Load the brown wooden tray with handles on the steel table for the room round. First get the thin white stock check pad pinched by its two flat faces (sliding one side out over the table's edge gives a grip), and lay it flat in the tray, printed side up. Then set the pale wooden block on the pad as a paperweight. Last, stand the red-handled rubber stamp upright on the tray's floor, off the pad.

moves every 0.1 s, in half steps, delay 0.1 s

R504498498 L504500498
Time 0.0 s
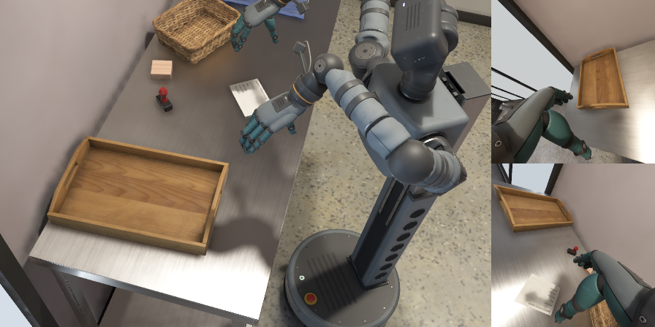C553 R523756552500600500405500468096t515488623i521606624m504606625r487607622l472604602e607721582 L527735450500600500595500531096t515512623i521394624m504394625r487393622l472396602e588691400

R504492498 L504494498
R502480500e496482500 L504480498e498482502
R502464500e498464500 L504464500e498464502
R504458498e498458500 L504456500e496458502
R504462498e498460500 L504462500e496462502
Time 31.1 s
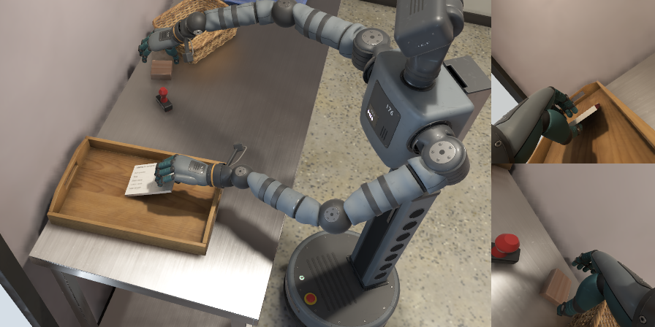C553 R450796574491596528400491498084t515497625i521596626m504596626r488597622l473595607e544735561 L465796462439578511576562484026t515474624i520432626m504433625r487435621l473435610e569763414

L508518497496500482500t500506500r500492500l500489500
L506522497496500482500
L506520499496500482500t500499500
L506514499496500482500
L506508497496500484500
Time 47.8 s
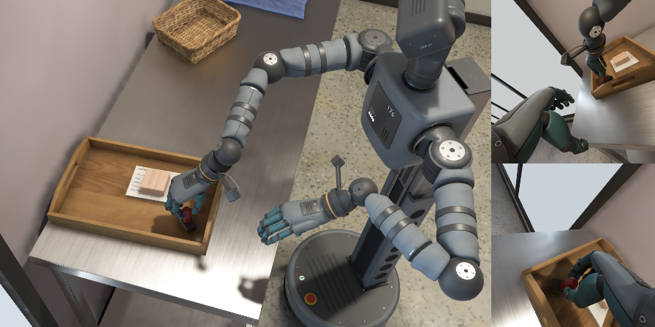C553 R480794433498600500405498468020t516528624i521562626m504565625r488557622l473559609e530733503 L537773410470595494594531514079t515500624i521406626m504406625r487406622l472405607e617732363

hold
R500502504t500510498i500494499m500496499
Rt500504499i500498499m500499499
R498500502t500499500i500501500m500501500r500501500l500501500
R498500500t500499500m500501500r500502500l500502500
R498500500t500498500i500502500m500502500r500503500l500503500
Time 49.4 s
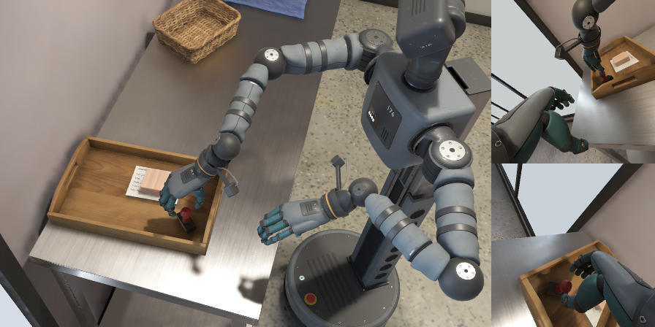C553 R480787432498600500405498468048t515515624i521578626m504578625r487578622l472581610e530728504 L537773410470595494594531514079t515500624i521406626m504406625r487406622l472405607e617732363

R554436541t500488500i500512500m500513500r500513500l500509499
R565438550t500486500i500514500m500514500r500514500l501510498e500454560
R567442552l500507497
R557454543
R539470530
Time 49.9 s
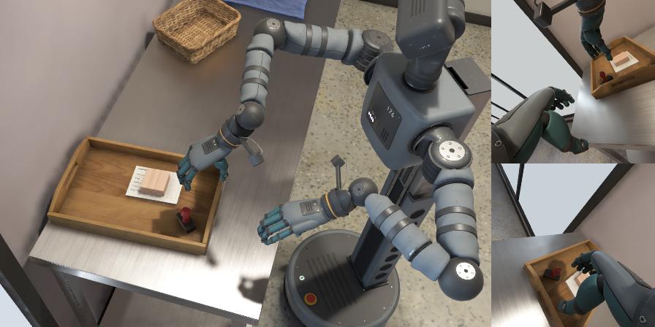C553 R493770443497600499405497468077t515501624i521593626m504593625r487594622l473592608e529717518 L537773410470595494594531514079t515500624i521406626m504406625r487406622l472405607e617732363

R520486516
hold
hold
R502500502
hold
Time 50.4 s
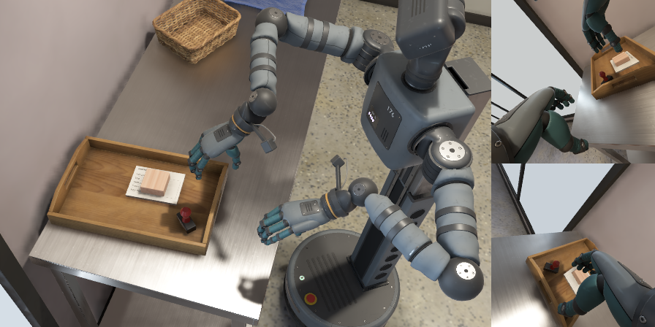C553 R498766446498600500405498468080t515499624i521594626m504594625r487595622l473592608e530715523 L537773410470595494594531514079t515500624i521406626m504406625r487406622l472405607e617732363

hold
R502500504
R501500506
hold
hold
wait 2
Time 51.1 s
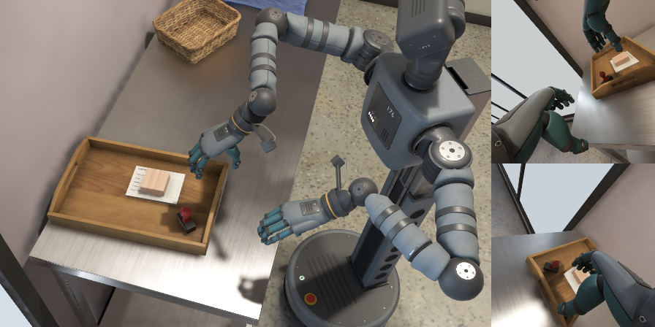C553 R498766447498600500405498468080t515499624i521594626m504594625r487595622l473592608e530715523 L537773410470595494594531514079t515500624i521406626m504406625r487406622l472405607e617732363

hold
hold
hold
hold
hold
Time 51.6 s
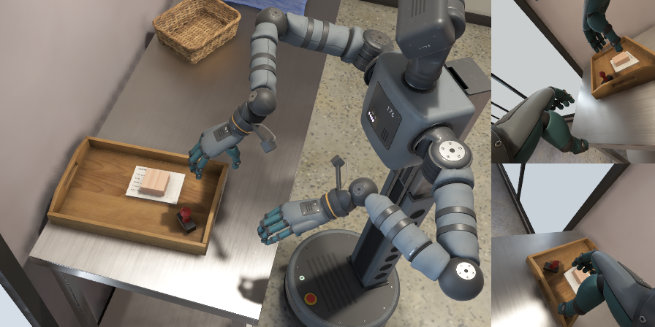C553 R498766447498600500405498468080t515499624i521594626m504594625r487595622l473592608e530715523 L537773410470595494594531514079t515500624i521406626m504406625r487406622l472405607e617732363

done
